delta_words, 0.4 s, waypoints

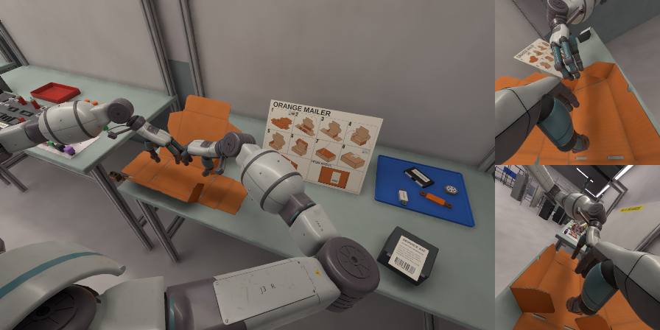R -219 653 652, -32 93 17, -81 -37 45, 60, tips 22 18 153, 30 98 154, 6 98 155. L -358 683 730, 5 100 -1, -99 5 12, 70, tips 21 -12 153, 29 -103 154, 6 -103 155. Base. Camera 772, -2 71 71, 100 3 0

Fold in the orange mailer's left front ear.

R left 31 down 47 away 17 tipnear 11 cw 12 tipright 14 open 1t500500500i500499500m500500500 L left 90 up 36 near 35 tipaway 1 cw 10 tipright 10 close 14t500493500i500509501m500508500 B500500500
